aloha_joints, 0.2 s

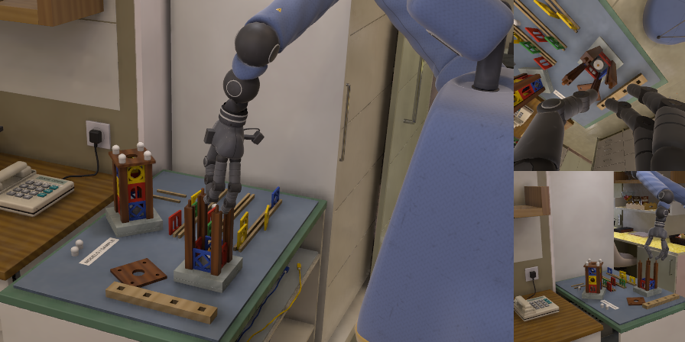R joints 124 24 -114 127 -63 6 45, 628 -16 249, 22 7 -97, -82 56 -14, 31, tips 0 -14 176, 15 57 178, -15 21 178. Torso joints 651. Base. Camera -287 1128 930, 53 -75 -39, -81 -58 4
[2.170, 0.423, -1.991, 2.225, -1.094, 0.103, 0.784, 0.20, 0.000, -0.014, 0.176, 0.015, 0.057, 0.178, -0.015, 0.021, 0.178, 0.651, 0.000, 0.000, 0.000]

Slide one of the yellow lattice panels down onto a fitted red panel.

[2.196, 0.455, -1.995, 2.196, -1.151, 0.176, 0.987, 0.20, 0.000, -0.014, 0.176, 0.015, 0.057, 0.178, -0.015, 0.021, 0.178, 0.649, 0.000, 0.000, 0.000]
